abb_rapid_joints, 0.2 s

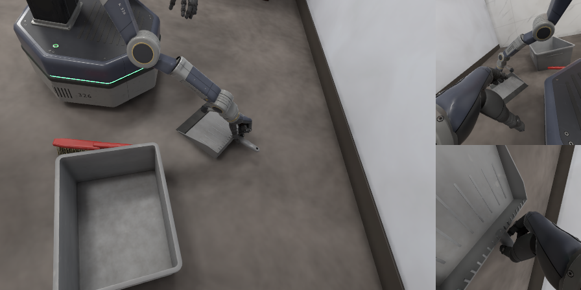R joints 24 42 -35 20 51 -25 -101, 632 -352 49, 33 -51 -79, 56 78 -27, 7, tips 17 32 124, 16 63 126, 6 44 65, -10 41 58, -21 39 53. L joints -11 -2 20 113 63 -99 -43, 321 52 319, -21 -47 -86, -50 80 -32, 96, tips 15 12 123, 21 -106 124, 4 -106 125, -13 -107 122, -28 -104 102. Torso joints 7. Camera 363 -951 921, 16 53 -83, 98 0 19
T_ROB_R: MoveAbsJ [24.3,41.6,-34.6,20.3,50.5,-24.8,-100.7], vmax, fine, tool0;
T_ROB_R: g_MoveTo 6.7;
T_ROB_R: Set_thumb [16.6,31.9,124.4];
T_ROB_R: Set_index [16.1,63.4,125.6];
T_ROB_R: Set_middle [6.3,43.8,64.8];
T_ROB_R: Set_ring [-9.6,40.6,57.5];
T_ROB_R: Set_little [-21.2,39.4,52.6];
T_ROB_L: MoveAbsJ [-11.5,-2.5,19.6,113.3,62.8,-98.9,-43.5], vmax, fine, tool0;
T_ROB_L: g_MoveTo 96.0;
T_ROB_L: Set_thumb [15.0,12.0,123.1];
T_ROB_L: Set_index [21.1,-105.6,124.2];
T_ROB_L: Set_middle [4.0,-106.2,125.3];
T_ROB_L: Set_ring [-12.6,-106.9,121.5];
T_ROB_L: Set_little [-28.1,-104.4,102.2];
Set_torso [6.5];

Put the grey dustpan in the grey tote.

T_ROB_R: MoveAbsJ [29.1,38.5,-40.0,31.2,41.5,-28.9,-87.9], vmax, fine, tool0;
T_ROB_R: g_MoveTo 0.0;
T_ROB_R: Set_thumb [18.8,64.2,109.6];
T_ROB_R: Set_index [21.1,30.4,110.4];
T_ROB_R: Set_middle [6.3,44.8,63.5];
T_ROB_R: Set_ring [-9.7,40.9,56.9];
T_ROB_R: Set_little [-21.2,40.4,51.1];
T_ROB_L: MoveAbsJ [-11.5,-2.4,19.6,113.4,62.8,-99.0,-43.3], vmax, fine, tool0;
